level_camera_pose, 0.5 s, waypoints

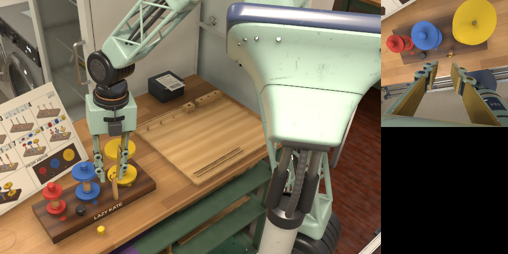R -195 829 842, -7 100 -6, 94 9 33, 37. Base. Camera 1012, 2 62 79, 100 -4 0
R451707460493600494594509533037 B500500500

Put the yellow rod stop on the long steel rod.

R443737442500600500576500565037
